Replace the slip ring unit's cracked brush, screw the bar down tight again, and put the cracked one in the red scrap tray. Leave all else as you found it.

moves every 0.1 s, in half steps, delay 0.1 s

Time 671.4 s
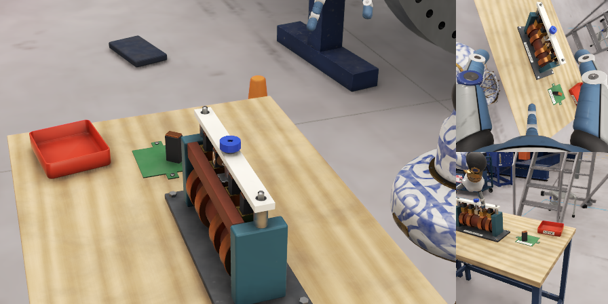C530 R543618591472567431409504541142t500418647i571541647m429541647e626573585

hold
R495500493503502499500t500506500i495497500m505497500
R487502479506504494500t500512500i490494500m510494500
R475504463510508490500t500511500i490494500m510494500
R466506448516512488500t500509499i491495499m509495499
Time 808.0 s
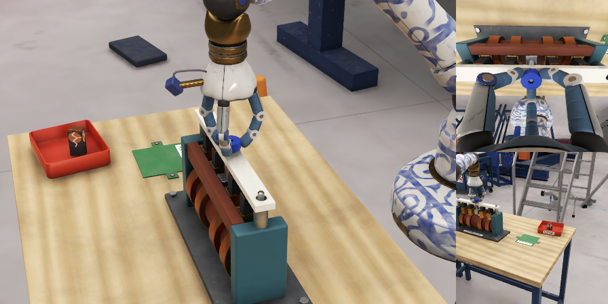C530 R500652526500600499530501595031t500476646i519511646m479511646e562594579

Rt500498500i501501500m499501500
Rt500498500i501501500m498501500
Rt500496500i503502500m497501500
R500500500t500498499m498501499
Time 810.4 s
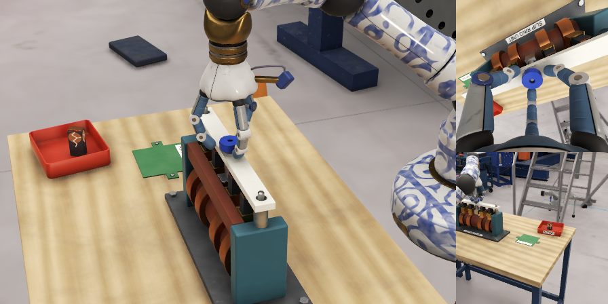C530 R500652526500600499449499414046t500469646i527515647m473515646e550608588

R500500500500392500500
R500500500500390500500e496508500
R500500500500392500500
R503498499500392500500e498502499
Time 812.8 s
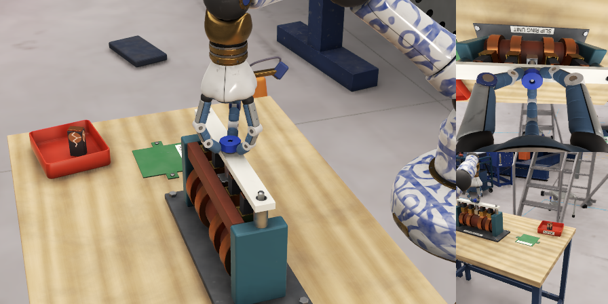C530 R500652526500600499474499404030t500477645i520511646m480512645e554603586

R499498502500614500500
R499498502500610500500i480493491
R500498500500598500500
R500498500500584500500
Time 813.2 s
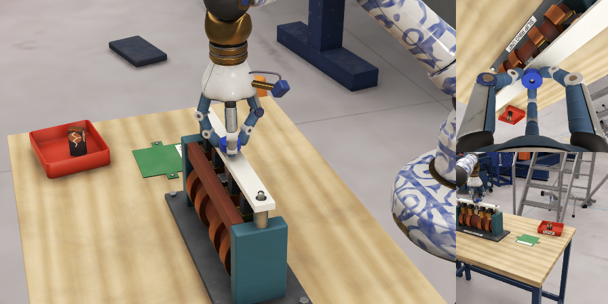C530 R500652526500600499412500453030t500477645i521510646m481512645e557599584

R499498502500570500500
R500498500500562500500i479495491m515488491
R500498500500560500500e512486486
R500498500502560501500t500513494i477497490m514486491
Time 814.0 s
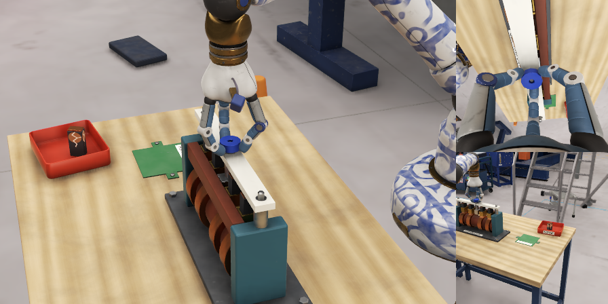C530 R500653526500600500408500540030t500476645i521507645m483515645e560595581

R501498503500522500500i477502491m510480491
R501498503500522500500
R502498501500522500500i477504491m509478490
R500500500500494500500
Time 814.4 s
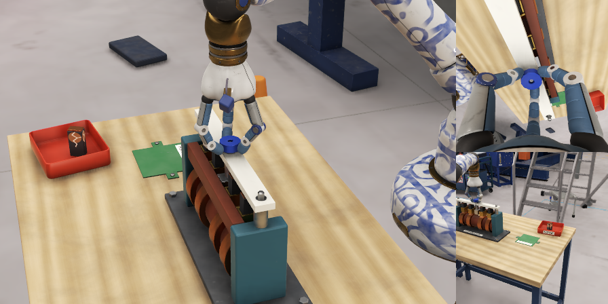C530 R500653526500600499416500554030t500476645i521507645m484516645e561595580

Ri477505491m509476490
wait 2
Ri480502492m510477490
Rt500509497i488501496m509488495
Rt500502499i498500499m501497499
Rt500499500i501500500m499500500
Rt500498500i500501500m498500500
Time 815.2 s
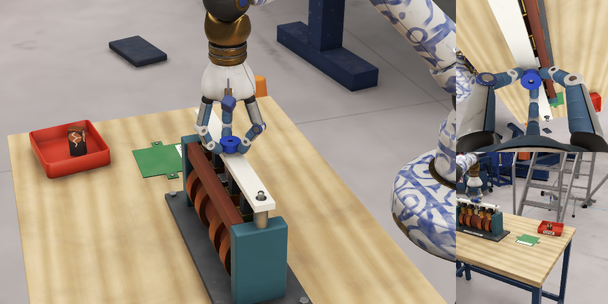C530 R500653526500600500413500549031t500476646i520510645m483516645e560595580

Rt500498500i500502500m498500500
Rt500498500i501502500m497500500
Rt500493500i507506500m492502500
Rt500493501i509506501m491502501
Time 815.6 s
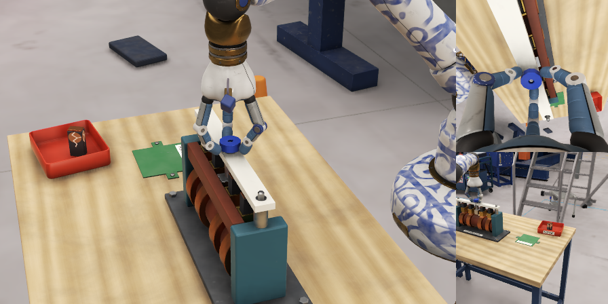C530 R500653526500600500413500550037t500472646i522512646m479516645e560595580

Rt500494501m492502501
hold
Rm497500500
Rt500499500
hold
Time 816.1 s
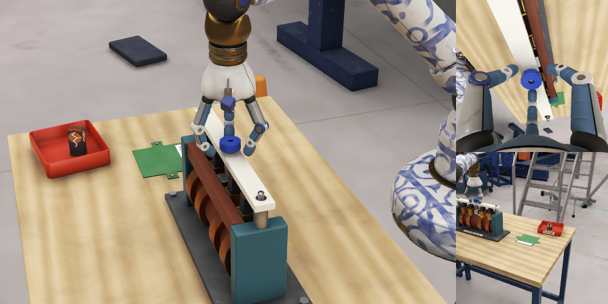C530 R500653526500600500413500550054t500465647i531517647m470518646e560595580

Re493506508
Re487514515
R500496500
R499484502e494508506
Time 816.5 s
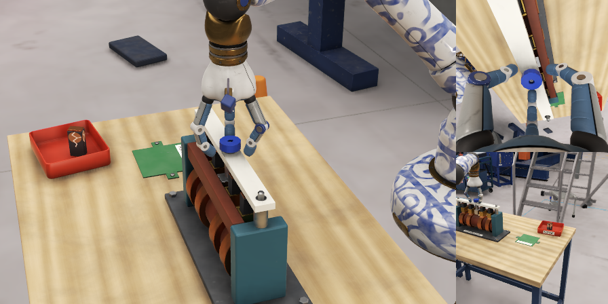C530 R500653526500600499413500550055t500465647i531517647m470518646e559596581

R502470501
R502456501498500503500
R508448502497500510500
R522444510491500520500
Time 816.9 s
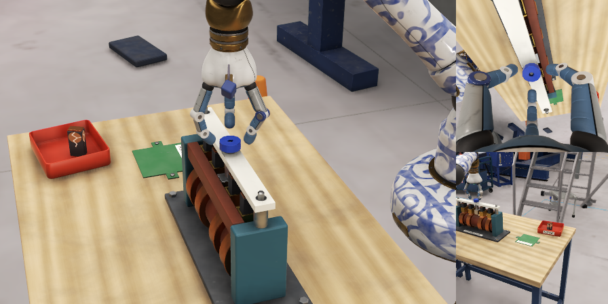C530 R500645526498600499413499550055t500465647i531517647m470518646e559596582

R538446518488500528500
R553450524485500533500
R559456525485500533500
R559466525486500531500e632452544
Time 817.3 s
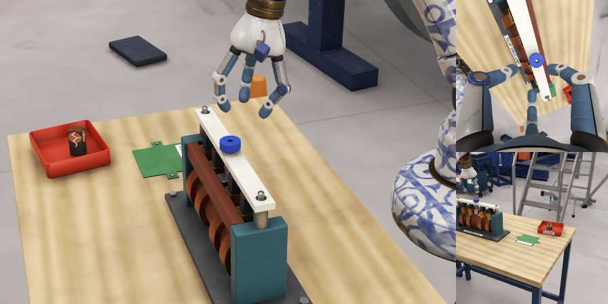C530 R508635530477597490415485551055t500465647i531517647m469518646e577584591

R554474522488500528500e610476550
R552476526487500527500e589496570
R558474527486500529500e574514591
R557474526487500530500e563524592
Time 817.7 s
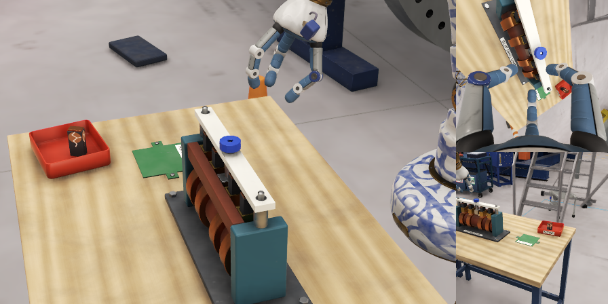C530 R519630534457588482420472553055t500465647i531517647m469518646e601578602

R550478522489500526500
R538484515492500518500
R528488512493500512500
R515494506496500507500
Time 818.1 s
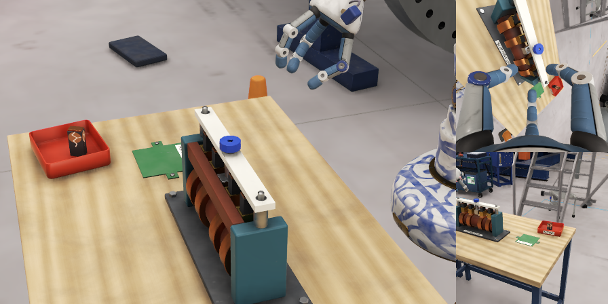C530 R528625538442578476426462555055t500465647i531517647m469518646e613583618

hold
R500500500
R500500500
hold
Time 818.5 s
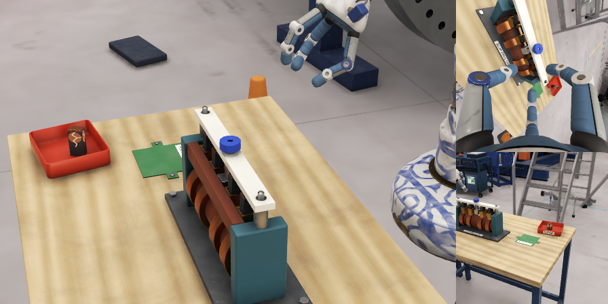C530 R530625539441576475426461556055t500465647i531517647m469518646e615584620

hold
hold
hold
hold
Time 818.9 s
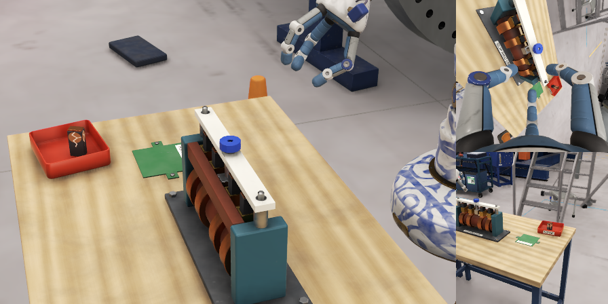C530 R530625539441576475426461556055t500465647i531517647m469518646e615584620

hold
hold
hold
hold
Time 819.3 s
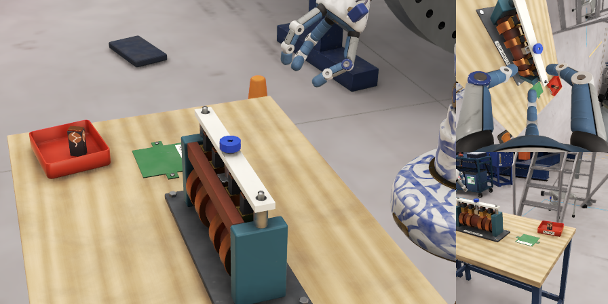C530 R530625539441576475426461556055t500465647i531517647m469518646e615584620

done
